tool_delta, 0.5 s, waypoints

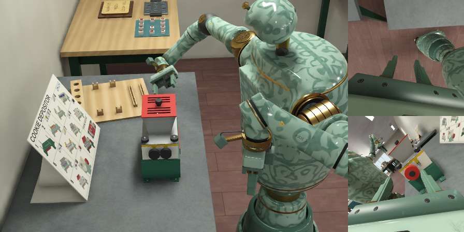R -63 976 1651, 3 0 -100, -87 50 -2, 72. L 175 797 882, 1 100 0, 25 0 97, 42. Base. Camera 1125, -1 56 83, 100 2 0

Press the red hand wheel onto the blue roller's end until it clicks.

R516491487 L500500500 B500500500
